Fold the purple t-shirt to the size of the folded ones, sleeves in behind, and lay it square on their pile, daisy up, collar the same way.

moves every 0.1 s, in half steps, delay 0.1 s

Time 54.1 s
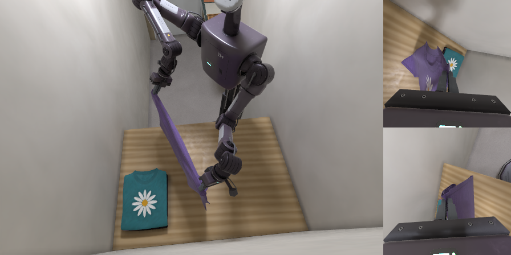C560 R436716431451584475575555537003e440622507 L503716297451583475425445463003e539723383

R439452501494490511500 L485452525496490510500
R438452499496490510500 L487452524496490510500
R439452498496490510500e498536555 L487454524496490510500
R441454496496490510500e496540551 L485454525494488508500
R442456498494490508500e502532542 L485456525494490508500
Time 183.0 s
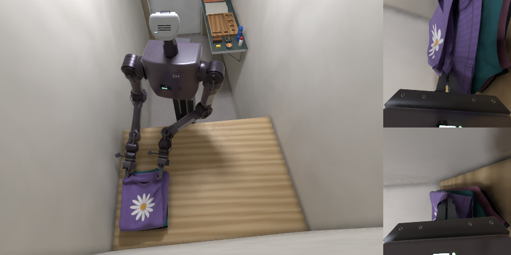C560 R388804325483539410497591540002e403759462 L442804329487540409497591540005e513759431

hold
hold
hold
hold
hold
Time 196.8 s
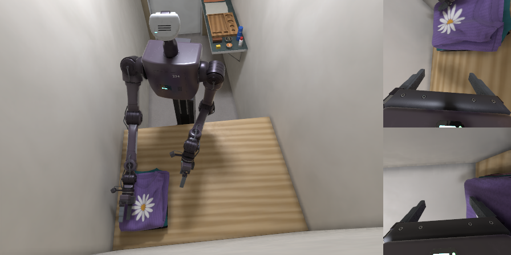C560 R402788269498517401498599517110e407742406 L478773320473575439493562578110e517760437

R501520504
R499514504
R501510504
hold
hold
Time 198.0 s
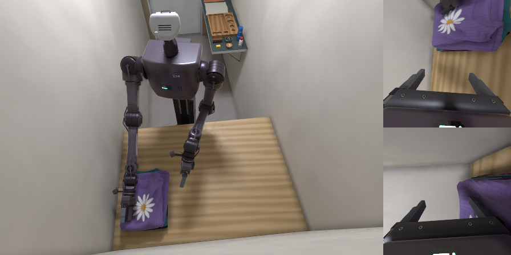C560 R402792268498517402498598517109e409739402 L478773320473575439493562579110e517760437

R501478507e507516516
R500466506e501518521
R501456507e502520523
R501446507e502518523
R503444509506500500500
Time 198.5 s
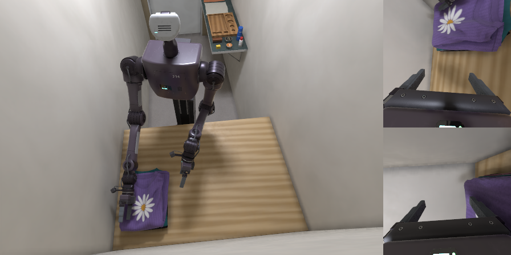C560 R402783269498517402498598517110e410746410 L478773320473575439493562579110e517760437

R503448514511500500500
R508454526520500500500
R512460538527498502500
R519464548527498502500
R519468554525498500500
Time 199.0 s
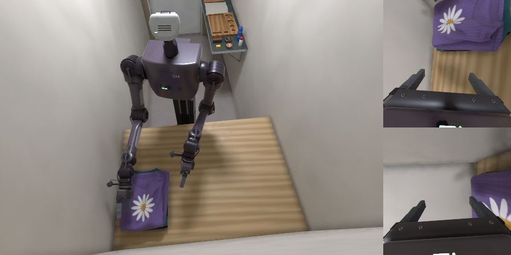C560 R405771277499537407497593537110e413752419 L478773320473575439493562579110e517760437

R520468555524498502500
R522468554524498502500
R522470554524498502500e498504510
R522468554525498500500
R520466553527498502500
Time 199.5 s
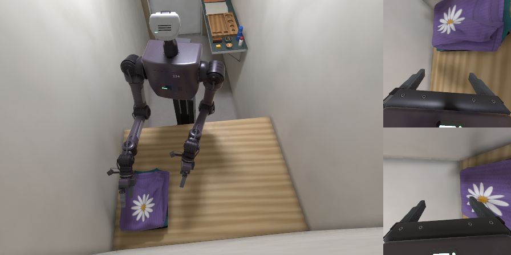C560 R410762292500557418495582557110e414754425 L478773320473575439493562579110e517760437

R522466551528498500500
R522466551527498499500
R523464553527498499500
R525464551528496498500
R526464550527496499500
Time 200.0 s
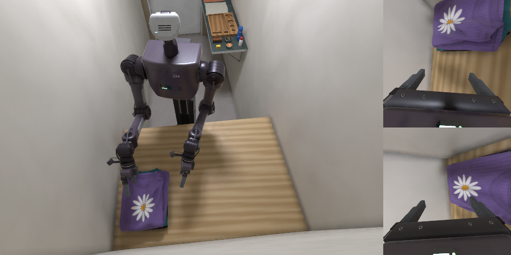C560 R416753307502576436494564576110e416753422 L478773320473575439493562579110e517760437

R525468548525498500500
R521470544523498500500
R516474534518498499500
R515480527516500499500
R511486520511500500500
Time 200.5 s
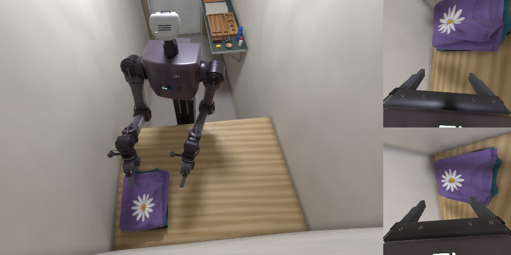C560 R422746317503588452493548587110e417750417 L478773320473575439493562579110e517760437

R507490516506498500500
R504494510
hold
hold
hold
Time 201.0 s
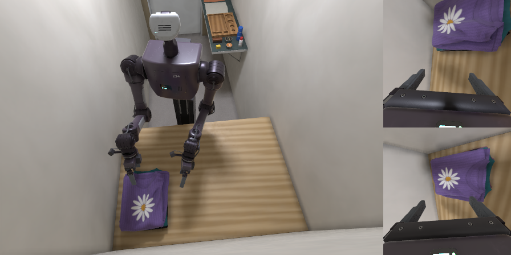C560 R423744319504589454492546588110e417750417 L478773320473575439493562578110e517760437

hold
hold
hold
hold
hold
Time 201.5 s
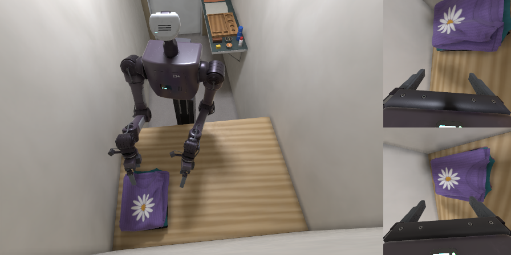C560 R423744319504589454492546588110e417750417 L478773320473575439493562579110e517760437

done
